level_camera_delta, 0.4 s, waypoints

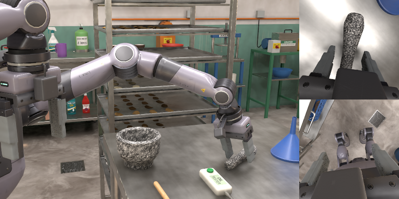R -194 214 519, 0 100 0, -49 0 -87, 94. L 266 409 881, 31 94 12, 71 -14 -69, 59. Camera 436, 0 26 96, 100 0 0

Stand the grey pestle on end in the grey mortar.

L502504501500500499460
